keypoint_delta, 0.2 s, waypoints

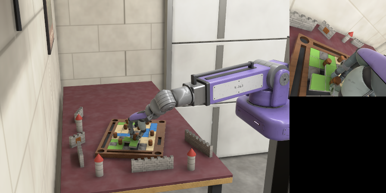R -42 608 1310, -10 99 12, -81 -15 56, 9, tips 15 36 121, 23 60 122, 6 60 123, -8 29 64, -17 31 56. Base. Camera 672, 0 32 95, 100 1 0

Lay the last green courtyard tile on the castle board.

R505502498485498509499499498t500516493i499492498m500490496r500500499l501500501 B500500500
